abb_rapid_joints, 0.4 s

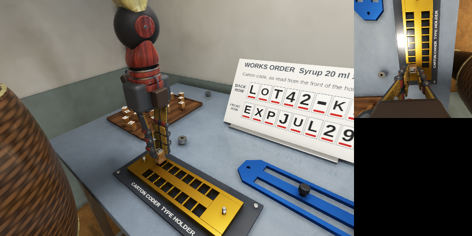R joints 41 17 47 108 0 8 73, 319 -252 73, -1 0 -100, -91 41 1, 19. Torso joints 410. Base. Camera -24 -451 370, 81 33 -49, 32 -94 -9
MoveAbsJ [41.3,17.0,47.0,108.5,-0.5,7.7,73.1], vmax, fine, tool0;
g_MoveTo 19.1;
Set_torso [410.1];
Set_base [0.0,0.0,0.0];

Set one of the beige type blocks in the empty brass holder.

MoveAbsJ [41.3,17.3,47.1,108.3,-0.4,7.4,73.0], vmax, fine, tool0;
g_MoveTo 11.1;
Set_base [0.1,-0.1,0.0];
